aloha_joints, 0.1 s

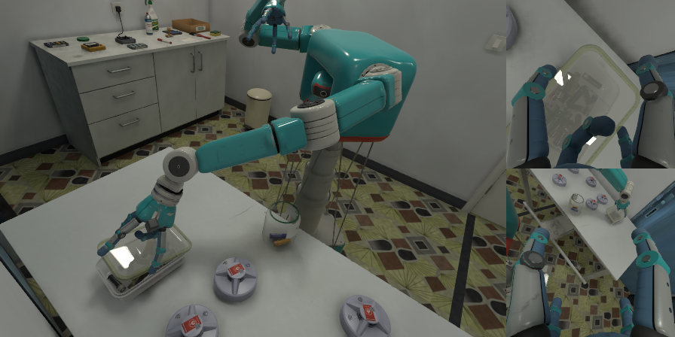R joints 77 37 -19 130 90 -90 135, 321 -30 413, 21 73 -64, 88 -44 -21, 126, tips 0 -73 123, 72 0 123, 0 72 123, -72 0 123. L joints 75 57 -93 44 -100 45 55, 669 578 92, 46 36 -81, 62 53 58, 49, tips 0 80 120, 64 0 125, 0 17 79, -66 0 125. Torso joints 436. Camera 515 966 615, -16 -78 -61, -99 12 10
[1.315, 0.996, -1.628, 0.762, -1.744, 0.783, 0.954, 0.39, 0.000, 0.080, 0.120, 0.064, 0.000, 0.125, 0.000, 0.017, 0.079, -0.066, 0.000, 0.125, 1.335, 0.643, -0.330, 2.269, 1.575, -1.574, 2.363, 1.00, 0.000, -0.073, 0.123, 0.072, 0.000, 0.123, 0.000, 0.072, 0.123, -0.072, 0.000, 0.123, 0.436]

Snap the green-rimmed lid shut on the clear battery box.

[1.278, 0.966, -1.630, 0.714, -1.764, 0.723, 0.982, 0.39, 0.000, 0.080, 0.120, 0.056, 0.000, 0.126, 0.000, 0.017, 0.080, -0.057, 0.000, 0.127, 1.335, 0.644, -0.329, 2.270, 1.576, -1.574, 2.363, 1.00, 0.000, -0.073, 0.123, 0.072, 0.000, 0.123, 0.000, 0.072, 0.123, -0.072, 0.000, 0.123, 0.436]
